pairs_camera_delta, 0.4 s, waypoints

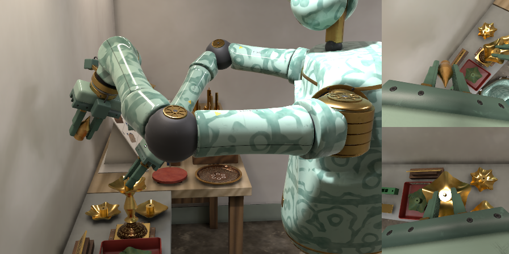R -170 149 1273, -60 80 7, -30 -30 91, 25. L -252 10 1062, -49 74 45, 81 21 54, 29. Base. Camera 714, -2 -95 -31

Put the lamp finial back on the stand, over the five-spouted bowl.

R: position x=+0 y=+3 z=+1 rotation rx=+0.0 ry=+0.1 rz=-0.7 grip=+14 | L: position x=+0 y=+0 z=+0 grip=-29 | base forward=+0 left=+0 turn_left=+0.0
